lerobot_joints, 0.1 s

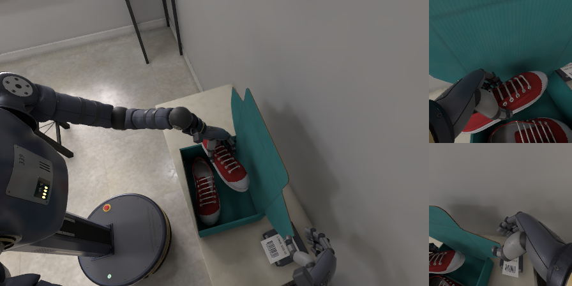R joints 60 30 -10 56 69 -77 12, 718 -291 349, 1 72 -70, 100 0 1, 36, tips 15 21 124, 21 72 125, 4 73 125, -12 73 122, -27 75 109. L joints 35 12 -31 97 19 -77 54, 619 42 202, 8 -44 -90, -99 -17 0, 65, tips 16 -5 125, 21 -85 126, 4 -84 125, -13 -82 122, -27 -86 110. Torso joints 745. Base. Camera 496 -300 950, 13 47 -88, 97 -26 0
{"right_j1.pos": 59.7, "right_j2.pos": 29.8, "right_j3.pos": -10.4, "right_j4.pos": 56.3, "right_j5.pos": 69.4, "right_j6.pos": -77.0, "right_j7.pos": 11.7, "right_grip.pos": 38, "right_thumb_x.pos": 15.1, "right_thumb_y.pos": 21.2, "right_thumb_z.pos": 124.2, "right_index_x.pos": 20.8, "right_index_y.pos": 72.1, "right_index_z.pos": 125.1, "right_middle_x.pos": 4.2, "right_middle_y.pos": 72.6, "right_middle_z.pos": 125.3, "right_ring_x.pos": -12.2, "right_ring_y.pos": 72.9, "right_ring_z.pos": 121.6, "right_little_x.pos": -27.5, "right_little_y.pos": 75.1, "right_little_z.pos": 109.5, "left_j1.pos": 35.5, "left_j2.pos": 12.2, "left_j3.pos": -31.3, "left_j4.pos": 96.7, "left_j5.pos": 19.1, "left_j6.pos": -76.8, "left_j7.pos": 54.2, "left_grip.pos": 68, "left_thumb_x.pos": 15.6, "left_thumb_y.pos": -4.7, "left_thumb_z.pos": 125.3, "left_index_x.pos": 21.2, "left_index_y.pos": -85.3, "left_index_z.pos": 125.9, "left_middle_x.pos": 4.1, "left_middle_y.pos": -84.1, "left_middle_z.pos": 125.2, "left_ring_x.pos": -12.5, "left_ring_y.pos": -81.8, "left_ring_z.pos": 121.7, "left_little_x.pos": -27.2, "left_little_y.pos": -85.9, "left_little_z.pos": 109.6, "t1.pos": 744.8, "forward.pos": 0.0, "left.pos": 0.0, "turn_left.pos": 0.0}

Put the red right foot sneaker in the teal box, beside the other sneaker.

{"right_j1.pos": 59.5, "right_j2.pos": 29.9, "right_j3.pos": -10.3, "right_j4.pos": 56.6, "right_j5.pos": 69.5, "right_j6.pos": -77.0, "right_j7.pos": 11.7, "right_grip.pos": 38, "right_thumb_x.pos": 15.3, "right_thumb_y.pos": 21.7, "right_thumb_z.pos": 124.6, "right_index_x.pos": 20.8, "right_index_y.pos": 71.5, "right_index_z.pos": 124.8, "right_middle_x.pos": 4.2, "right_middle_y.pos": 72.0, "right_middle_z.pos": 125.8, "right_ring_x.pos": -12.3, "right_ring_y.pos": 73.2, "right_ring_z.pos": 121.7, "right_little_x.pos": -27.4, "right_little_y.pos": 75.4, "right_little_z.pos": 109.5, "left_j1.pos": 40.0, "left_j2.pos": 12.2, "left_j3.pos": -35.8, "left_j4.pos": 90.1, "left_j5.pos": 26.3, "left_j6.pos": -70.7, "left_j7.pos": 49.7, "left_grip.pos": 52, "left_thumb_x.pos": 17.9, "left_thumb_y.pos": -33.7, "left_thumb_z.pos": 122.7, "left_index_x.pos": 20.7, "left_index_y.pos": -66.0, "left_index_z.pos": 123.9, "left_middle_x.pos": 4.4, "left_middle_y.pos": -73.9, "left_middle_z.pos": 123.3, "left_ring_x.pos": -12.3, "left_ring_y.pos": -79.5, "left_ring_z.pos": 121.6, "left_little_x.pos": -27.3, "left_little_y.pos": -85.9, "left_little_z.pos": 109.6, "t1.pos": 745.7, "forward.pos": 0.0, "left.pos": 0.0, "turn_left.pos": 0.0}
